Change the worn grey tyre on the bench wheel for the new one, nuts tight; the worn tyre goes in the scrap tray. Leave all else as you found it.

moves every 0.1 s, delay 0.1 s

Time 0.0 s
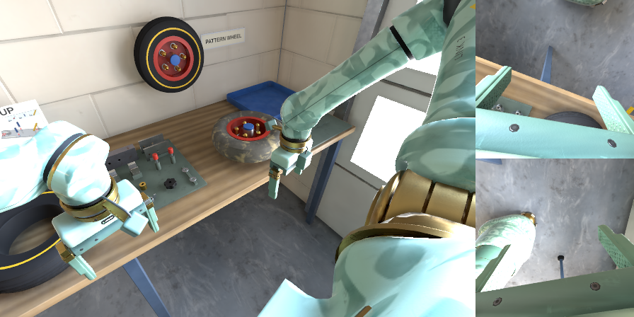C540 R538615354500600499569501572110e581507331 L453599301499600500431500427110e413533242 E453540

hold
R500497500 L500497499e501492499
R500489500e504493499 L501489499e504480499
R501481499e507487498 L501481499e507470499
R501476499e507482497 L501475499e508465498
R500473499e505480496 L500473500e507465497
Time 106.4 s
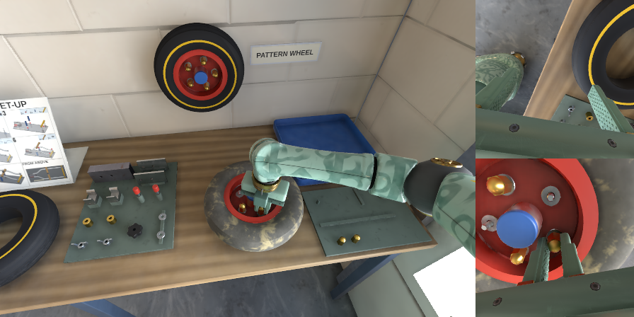C547 R521645331500600500599500486017e586576302 L357620279500600500469500595096e366540211 E491547

R500499500500441499500
R500499500500441499500
R500499500500442499500
R501499500500442499500
R501499500500441500500
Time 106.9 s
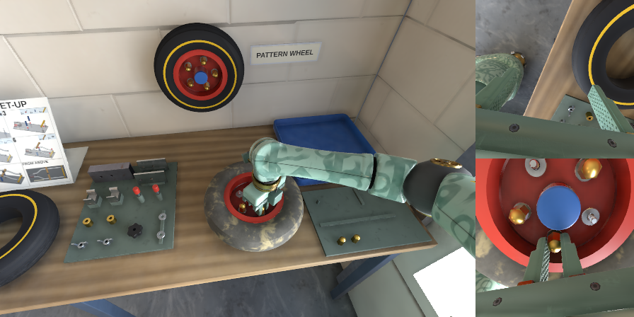C547 R521645331500600500546500589017e586576302 L357620279500600500469500595096e366540211 E491547

R501499500500441499500
R501499500500441499500
R501499500500441499500
R501499500500442499500
R501499500500441500500
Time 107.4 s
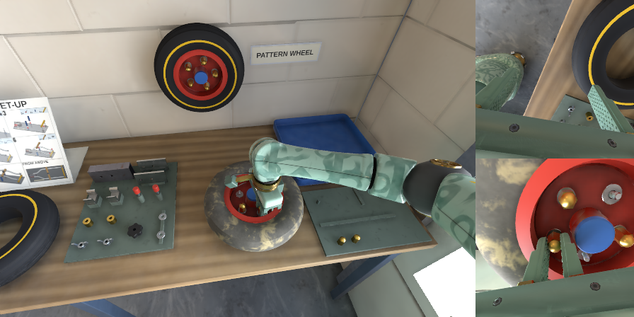C547 R521645331500600500449500586017e586576302 L357620279500600500469500595096e366540211 E491547

R501499500500441500500
R501499500500442499500
R501499501500442499500
R500499501500441499500
R500499501500441499500
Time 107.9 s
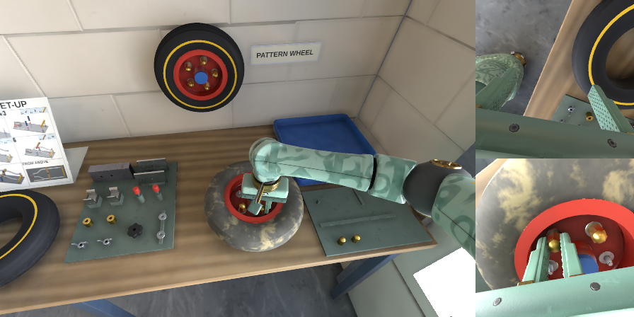C547 R521645331500600500402500481017e586576302 L357620279500600500469500595096e366540211 E491547

R500499501500441500500
R500499501500442500500
R500499500500445500500
R500499500500452500500
R500499500500471500500
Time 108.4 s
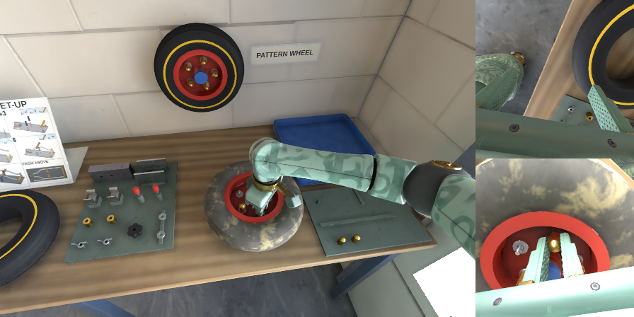C547 R521645331500600500459500409017e586577301 L357620279500600500469500595096e366540211 E491547

hold
hold
hold
R500499500500500500510
R500499500500500500507
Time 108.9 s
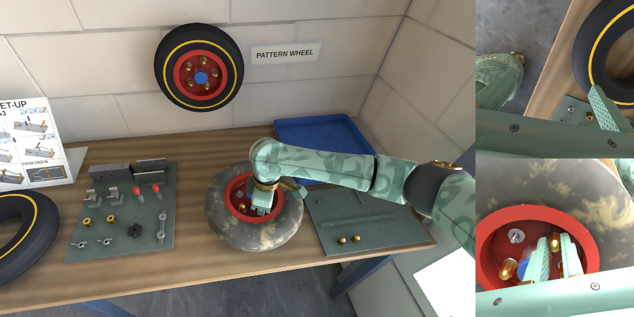C547 R521645331500600500475500403025e586577301 L357620279500600500469500595096e366540211 E491547

hold
hold
R500500500500509500500
R500500500500525500500
R500500500500540500500
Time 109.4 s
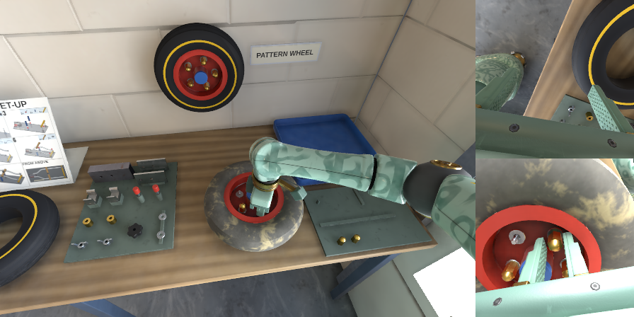C547 R521645332500600500458500409024e586577302 L357620279500600500469500595096e366540211 E491547

R500500499500551500500
R500500499501557500500
R500500499501559500500
R501499500500559500500
R501499500500558501500
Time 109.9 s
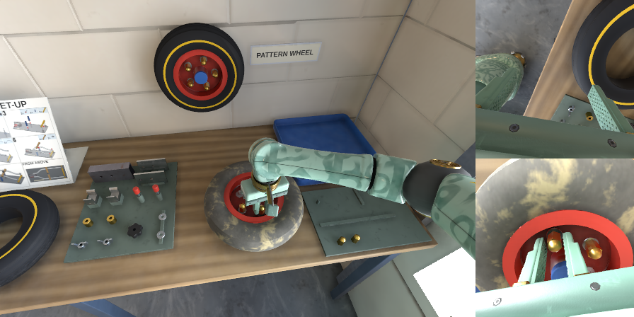C547 R521645331500600500400500491024e586576302 L357620279500600500469500595096e366540211 E491547

R500500500500559501500
R500500499500559500500
R500500499500558500500
R500500500500558500500
R500499500500559500500
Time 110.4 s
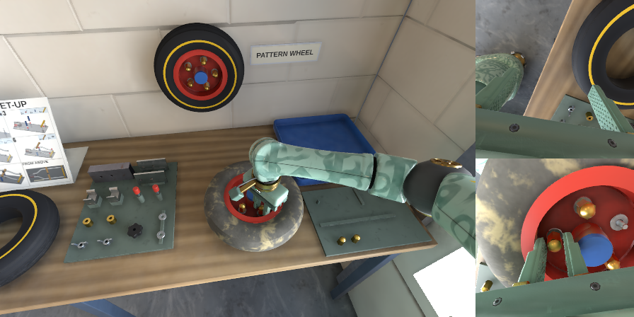C547 R521645331500600500448500586024e586576302 L357620279500600500469500595096e366540211 E491547

R500499500500559500500
R500500499500558500500
R500500500501558500500
R500499500501559500500
R501499500500559501500
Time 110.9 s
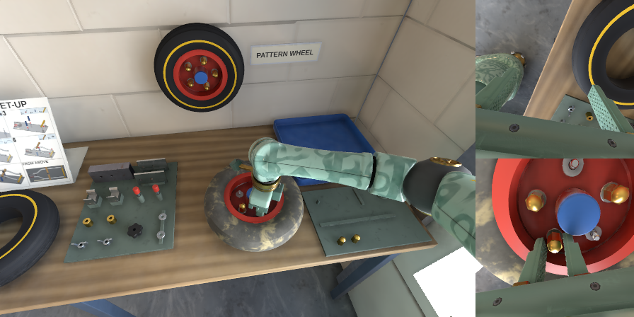C547 R521645331500600500564500577024e586575302 L357620279500600500469500595096e366540211 E491547

R501500500500554501500
R500500499500547500500
R500499499500532500500
R500499500500514500500
R500500500500504500489
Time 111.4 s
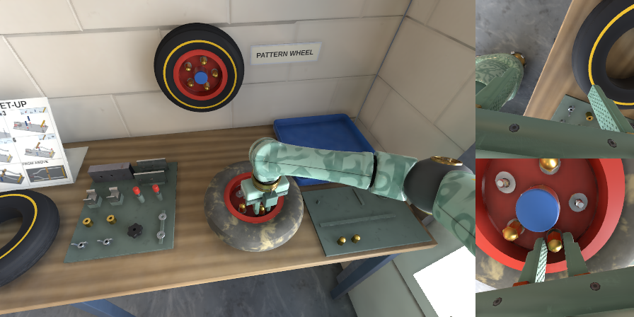C547 R521645331500600500596500527024e586575302 L357620279500600500469500595096e366540211 E491547

hold
hold
hold
R500500500500488500495
R500500500500468500500
R500499499500453500500
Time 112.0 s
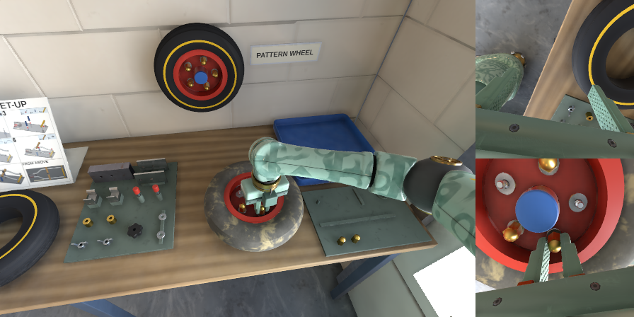C547 R521645332500600500592500540017e586575302 L357620279500600500469500595096e366540211 E491547

R500499500500446500500
R501499500500443500500
R501499500500442500500
R501499500500441499500
R501499500500441499500
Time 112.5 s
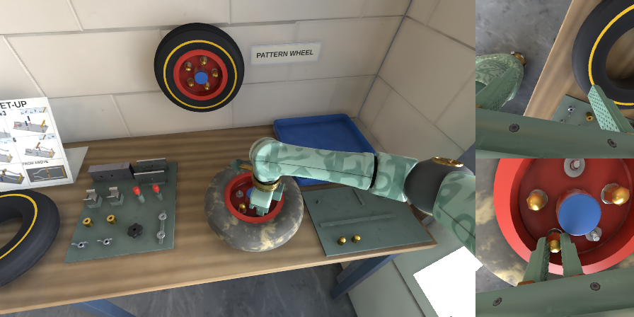C547 R521645331500600500499500600017e586576302 L357620279500600500469500595096e366540211 E491547

R501498500500441499500
R501498500500441499500
R501498500500442499500
R501498500500441499500
R501498501500441499500
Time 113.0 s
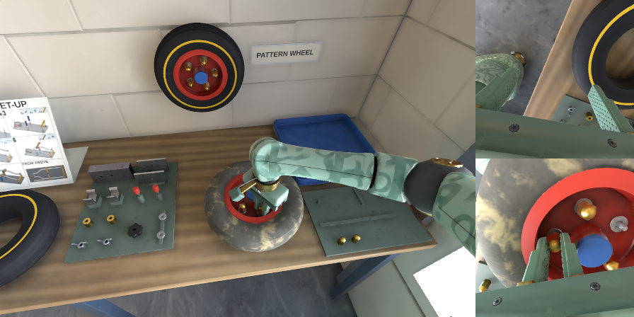C547 R521645331500600500410500543017e586576302 L357620279500600500469500595096e366540211 E491547

R501498501500441499500
R500498501500442500500
R500497501500442500500
R500497501500441500500
R500497501500441500500
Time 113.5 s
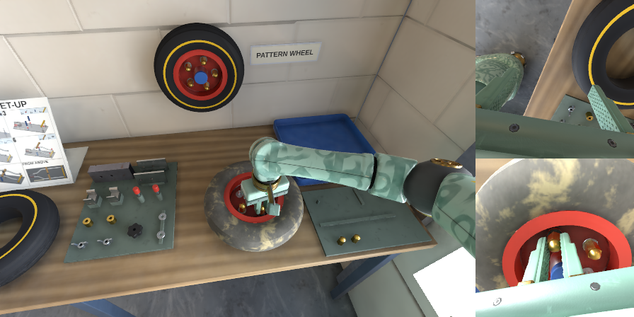C547 R521645331500600500415500447017e586576302 L357620279500600500469500595096e366540211 E491547

R500497501500444500500
R500497500500447500500
R500497500501461500500
R500497500500482500500
hold
